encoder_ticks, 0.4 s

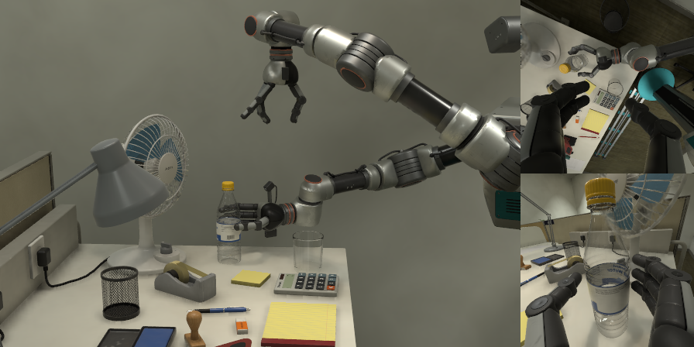R joints 66 -2 -78 59 137 6 16, 763 223 107, 61 80 0, 80 -61 0, 75, tips 0 -48 145, 23 44 147, 0 44 147, -23 44 147. L joints 127 11 -127 44 -47 99 -118, 657 145 383, 1 2 -100, -78 -62 -2, 53, tips 0 36 145, 23 -34 147, 0 -34 147, -23 -101 131. Torso joints 569. Base. Camera -126 1886 670, 42 -88 -22, -90 -43 -1
2802,2028,1164,2720,3612,2118,2228,75,0,-48,145,23,44,147,0,44,147,-23,44,147,3492,2179,606,2547,1509,3177,711,53,0,36,145,23,-34,147,0,-34,147,-23,-101,131,569,0,0,2048

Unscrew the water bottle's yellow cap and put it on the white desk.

2804,2026,1163,2717,3613,2117,2229,64,0,-42,145,23,39,147,0,39,147,-23,39,147,3492,2179,606,2547,1509,3177,711,37,0,30,144,23,-28,146,0,-28,146,-23,-101,131,569,0,0,2048
